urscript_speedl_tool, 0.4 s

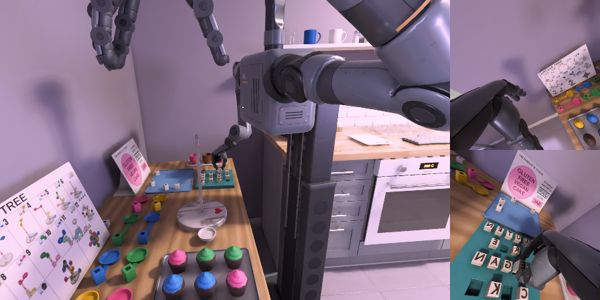R -45 480 1160, 1 100 -2, -96 1 28, 7, tips 17 29 123, 25 60 125, 6 45 63, -14 43 57. L -62 -23 282, 0 100 0, 97 0 23, 96, tips 17 13 122, 29 -106 123, 6 -107 125, -18 -107 121. Base. Camera 549, -1 31 95, 100 3 0

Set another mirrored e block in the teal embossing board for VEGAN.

speedl(in_tool([-0.022, 0.017, 0.039, 0.00, 0.00, -0.13]), a=5) # right
rq_move(255) # right
set_thumb([0.000, 0.000, 0.000]) # right
set_index([0.000, 0.000, 0.000]) # right
set_middle([0.000, 0.000, 0.000]) # right
set_ring([0.000, 0.000, 0.000]) # right
speedl(in_tool([0.000, 0.000, 0.000, 0.00, 0.00, 0.00]), a=5) # left
rq_move(0) # left
set_thumb([0.000, 0.000, 0.000]) # left
set_index([0.000, 0.000, 0.000]) # left
set_middle([0.000, 0.000, 0.000]) # left
set_ring([0.000, 0.000, 0.000]) # left
set_base([0.000, 0.000, 0.000])
